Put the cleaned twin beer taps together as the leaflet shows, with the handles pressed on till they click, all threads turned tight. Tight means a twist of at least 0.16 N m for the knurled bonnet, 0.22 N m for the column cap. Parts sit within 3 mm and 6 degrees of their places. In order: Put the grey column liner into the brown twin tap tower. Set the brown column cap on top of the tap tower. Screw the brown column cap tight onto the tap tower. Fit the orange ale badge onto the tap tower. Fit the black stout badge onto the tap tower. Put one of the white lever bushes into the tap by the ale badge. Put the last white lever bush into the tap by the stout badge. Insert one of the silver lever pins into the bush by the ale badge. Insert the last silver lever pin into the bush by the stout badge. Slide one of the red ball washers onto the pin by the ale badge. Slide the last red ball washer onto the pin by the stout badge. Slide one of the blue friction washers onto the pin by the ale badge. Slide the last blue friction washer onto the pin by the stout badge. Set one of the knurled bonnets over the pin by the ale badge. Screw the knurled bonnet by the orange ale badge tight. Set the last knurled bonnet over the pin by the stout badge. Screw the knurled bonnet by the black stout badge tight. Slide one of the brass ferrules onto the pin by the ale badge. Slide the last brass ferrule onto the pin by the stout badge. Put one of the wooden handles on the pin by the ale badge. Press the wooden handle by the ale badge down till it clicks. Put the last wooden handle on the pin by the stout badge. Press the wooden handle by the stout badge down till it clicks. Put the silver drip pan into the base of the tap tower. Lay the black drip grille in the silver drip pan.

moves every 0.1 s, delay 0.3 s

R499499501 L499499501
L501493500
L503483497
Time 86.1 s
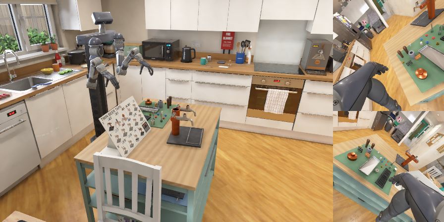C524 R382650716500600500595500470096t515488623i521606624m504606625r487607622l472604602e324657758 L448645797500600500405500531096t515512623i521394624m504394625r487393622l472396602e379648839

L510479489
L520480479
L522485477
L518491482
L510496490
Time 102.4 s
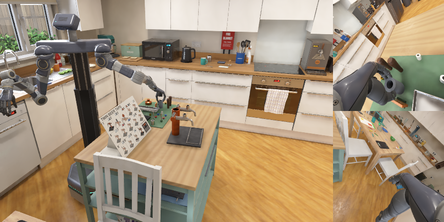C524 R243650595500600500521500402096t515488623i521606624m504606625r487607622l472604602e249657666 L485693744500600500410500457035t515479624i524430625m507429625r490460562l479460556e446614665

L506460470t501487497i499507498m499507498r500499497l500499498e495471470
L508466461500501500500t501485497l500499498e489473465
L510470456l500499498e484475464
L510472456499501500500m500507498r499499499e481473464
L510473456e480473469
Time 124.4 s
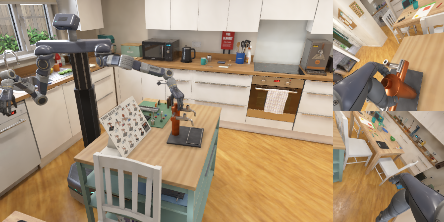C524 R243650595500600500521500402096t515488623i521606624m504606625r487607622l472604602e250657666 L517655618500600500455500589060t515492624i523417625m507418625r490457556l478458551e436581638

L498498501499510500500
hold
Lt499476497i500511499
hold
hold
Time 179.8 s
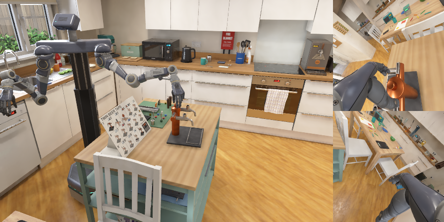C524 R243650595500600500521500402096t515488623i521606624m504606625r487607622l472604602e249657666 L517649618501600500469500595076t515499624i524408626m506408625r490459566l479461559e439617651

Le497490488
Le497488487
Le497485486
Le498484487
Le498484489
Le498484490
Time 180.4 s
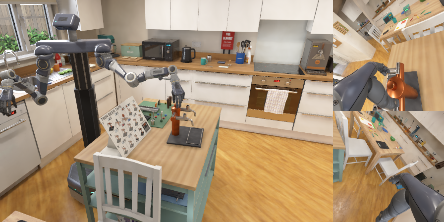C524 R243650595500600500521500402096t515488623i521606624m504606625r487607622l472604602e249657666 L517649618500600500469500595076t515499624i524408626m506408625r490459566l479461559e437611646

Le499483491
Le499482492
Le500480493
Le500479494
Le500483496
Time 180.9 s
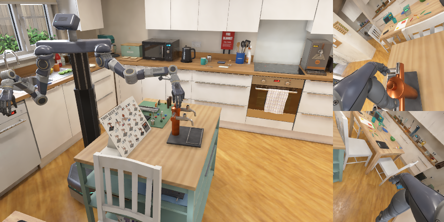C524 R243650595500600500521500402096t515488623i521606624m504606625r487607622l472604602e250657666 L517649618500600500469500595076t515499624i524408626m506408625r490459566l479461559e436602640

hold
L499499501
hold
hold
L499487502t500492500i500508500m500508500
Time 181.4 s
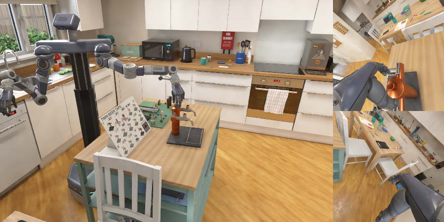C524 R243650595500600500521500402096t515488623i521606624m504606625r487607622l472604602e249657666 L517649618501600500469500595076t515499624i524408626m506408625r490459566l479461559e436595639

L497477506500499500500t500488500i500511500m500512500
L492481522500496500500t500488500i500511500m500512500
L486493538500492500500t500489500i500511500m500512500
L484505545500490500500t500490500i500512500m500512500e491506491
L484515547500490501500t500491500i500512500m500512500e494507495
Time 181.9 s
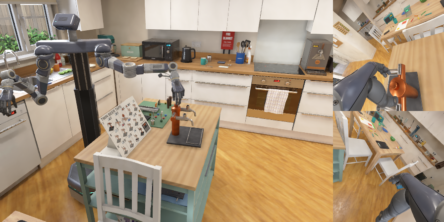C524 R243650595500600500521500402096t515488623i521606624m504606625r487607622l472604602e249657666 L515643622501600500467500594056t515489625i524418626m506419625r490459566l479461559e435593637

L484519547500490501500t500491500i500506500m500506500e498510499
L484519547500491500500t500491500i500506500m500505500e499512501
L484518547500491500500t500496499i499504499m500504499e500513503
L485518547500490501500t500498500i500503500m500502500e503513506
L485519546500490501500t500495499i500503499m500503499e505512508
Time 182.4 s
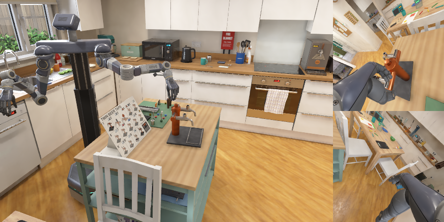C524 R243650595500600500521500402096t515488623i521606624m504606625r487607622l472604602e249657666 L507650648501600500449501586029t515475625i524431626m506432626r490459566l479461559e431598634

L484519546500490500500t501487497i499506499m500506498r500500498l500500498e506512510
L485518547500490500500t500498500i500501500m500501500r500501500l500501500e507511511
L485519547501490500500t499503501i500498501m500498501r500500501e509511514
L484518546501490500500l500500501e509512516
L484518547500490500500e510513519
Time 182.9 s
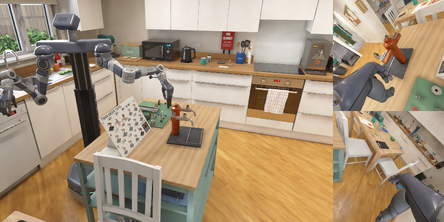C524 R242650595500600500521500402096t515488623i521606624m504606625r487607622l472604602e249657666 L498661673500600500434501575012t516465623i523438625m506439624r490460565l479461558e434605639

L484519547500490501500t500501500e512512522
L485518546500490501500e512510523
L485518546500491500500e511511525
L484518547500491500500e510512527
L484519547500490500500e509512529
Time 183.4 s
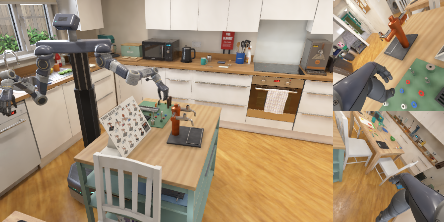C524 R242650595500600500521500402096t515488623i521606624m504606625r487607622l472604602e249657666 L489672701500600500419500559022t515472624i523435626m506435625r490460566l479461559e440611650

L485519546500490500500e508511530
L485518546500490500500e507511532
L484518546501490500500e506510533
L485519545501491500500e504509533
L487518540500491500500e502509532
